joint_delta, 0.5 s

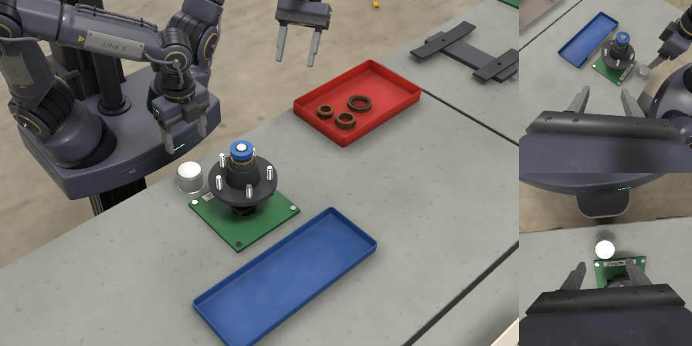R joints -21 24 27 110 -27 65 63, 325 -4 142, 1 1 -100, 0 100 1, 74. L joints -66 -23 -60 104 -7 66 124, 392 250 271, 34 -54 -77, -85 -53 0, 58. Torso joints 494. Base. Camera 1170 -499 994, -55 45 -70, 64 76 -1

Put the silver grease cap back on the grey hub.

R497549469552455407535499 L501499502501499500501500 B500500500
